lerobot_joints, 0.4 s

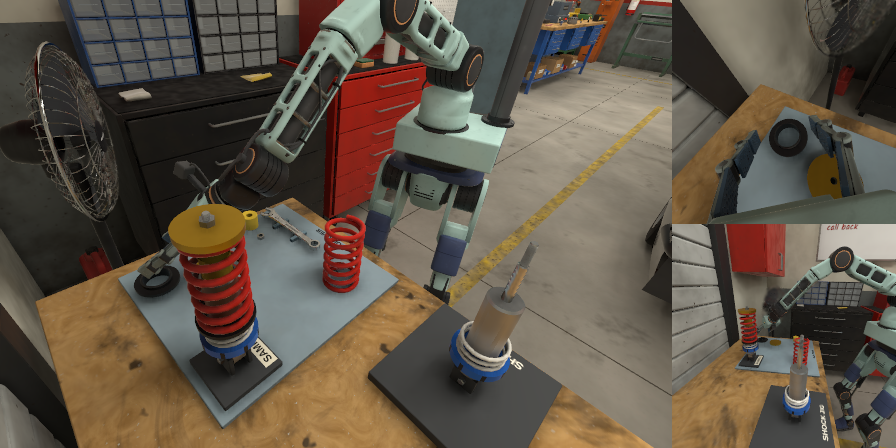R joints 14 61 -2 75 -77 33 -66, 696 -346 101, 32 -67 -67, -90 -43 -1, 86. Torso joints 403. Base. Camera 993 166 552, -73 -35 -59, -47 88 5
{"j1.pos": 14.1, "j2.pos": 61.4, "j3.pos": -2.3, "j4.pos": 75.1, "j5.pos": -76.7, "j6.pos": 33.3, "j7.pos": -65.8, "grip.pos": 62, "t1.pos": 402.9, "forward.pos": 0.0, "left.pos": 0.0, "turn_left.pos": 0.0}

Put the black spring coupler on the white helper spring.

{"j1.pos": 14.1, "j2.pos": 62.0, "j3.pos": -2.5, "j4.pos": 74.6, "j5.pos": -77.1, "j6.pos": 33.0, "j7.pos": -65.5, "grip.pos": 62, "t1.pos": 402.7, "forward.pos": 0.1, "left.pos": 0.0, "turn_left.pos": 0.0}
